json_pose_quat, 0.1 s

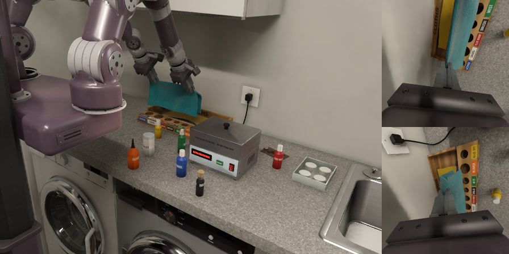R 601 -90 211, 57 -2 -82, -82 0 -57, 4. L 600 101 211, 56 -1 -83, -83 1 -56, 4. Base. Camera -423 -793 579, 76 51 -40, 57 -82 5
{"right": {"position": [0.601, -0.090, 0.211], "rotation": [0.204, -0.674, 0.677, -0.215], "gripper": 0.004}, "left": {"position": [0.600, 0.101, 0.211], "rotation": [0.206, -0.674, 0.678, -0.209], "gripper": 0.004}, "base": [0.000, 0.000, 0.000]}

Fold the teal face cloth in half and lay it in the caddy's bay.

{"right": {"position": [0.620, -0.092, 0.206], "rotation": [0.217, -0.670, 0.673, -0.228], "gripper": 0.000}, "left": {"position": [0.619, 0.099, 0.205], "rotation": [0.223, -0.668, 0.675, -0.220], "gripper": 0.000}}
